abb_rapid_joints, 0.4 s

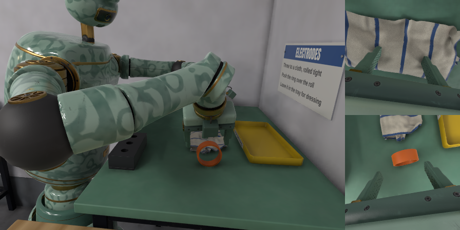R joints 100 63 -77 110 136 -87 -23, 506 -213 950, 7 53 -85, 99 4 11, 86. L joints 101 14 -83 90 125 -118 -71, 524 20 891, 2 0 -100, -11 -99 0, 84. Torso joints 208. Base. Camera 446 -752 1184, -5 95 -30, 100 6 3
T_ROB_R: MoveAbsJ [100.4,63.4,-77.3,109.9,135.7,-86.9,-23.4], vmax, fine, tool0;
T_ROB_R: g_MoveTo 86.1;
T_ROB_L: MoveAbsJ [100.7,14.1,-82.6,89.8,124.9,-118.1,-71.2], vmax, fine, tool0;
T_ROB_L: g_MoveTo 83.8;
Set_torso [207.8];
Set_base [0.0,0.0,0.0];

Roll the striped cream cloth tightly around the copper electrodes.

T_ROB_R: MoveAbsJ [100.4,63.3,-77.3,109.9,135.7,-86.9,-23.4], vmax, fine, tool0;
T_ROB_L: MoveAbsJ [101.2,16.1,-84.0,96.6,125.5,-117.2,-66.8], vmax, fine, tool0;
